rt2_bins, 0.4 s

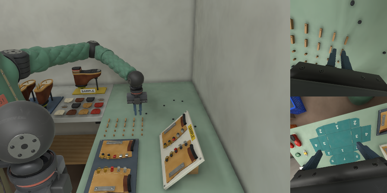R 548 -540 323, 0 0 -100, 0 100 0, 110. L 653 321 68, 0 0 -100, 100 6 0, 16. Base. Camera 734 -809 707, -3 90 -43, 100 1 -4

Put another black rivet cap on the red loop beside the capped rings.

0 128 128 128 128 128 128 0 153 192 121 128 128 132 217 128 128 128
